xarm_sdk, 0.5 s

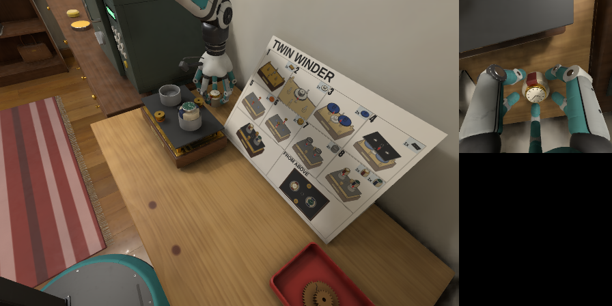R 673 366 39, 0 0 -100, 85 52 0, 64, tips 0 -40 147, 38 -12 146, 23 32 147, -23 32 147, -38 -12 146. Camera 396 -240 505, 33 57 -76, 89 -45 5
arm.set_servo_cartesian([673.0, 365.9, 39.2, 179.9, 0.0, 121.4])
arm.set_gripper_position(342)
arm.move_thumb(0.0, -40.0, 146.8)
arm.move_index(38.1, -12.4, 146.4)
arm.move_middle(23.4, 32.1, 146.9)
arm.move_ring(-23.2, 32.1, 146.7)
arm.move_little(-37.6, -12.2, 146.3)

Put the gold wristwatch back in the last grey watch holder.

arm.set_servo_cartesian([673.5, 365.7, 34.5, 179.7, 0.0, 121.4])
arm.set_gripper_position(241)
arm.move_thumb(0.0, -30.2, 146.7)
arm.move_index(31.0, -10.0, 146.4)
arm.move_middle(16.8, 23.5, 146.9)
arm.move_ring(-17.8, 24.6, 146.7)
arm.move_little(-30.4, -9.9, 146.3)
